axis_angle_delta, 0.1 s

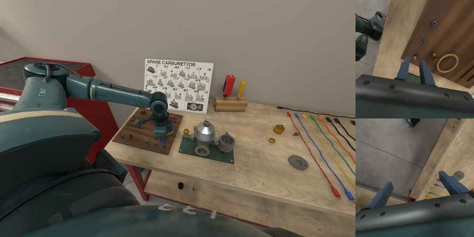R 362 -318 1101, -1 0 -100, 50 87 0, 110. L 358 338 860, 1 0 -100, 80 60 0, 24. Base. Head 38 42. Camera 96 52 1333, 59 46 -66, 61 -79 0

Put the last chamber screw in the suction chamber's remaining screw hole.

right position: 0.0 0.0 0.0
left position: 0.0 0.0 0.0; rotation: 0.03 -0.49 0.87 0.2
base: 0.0 0.0 0.0
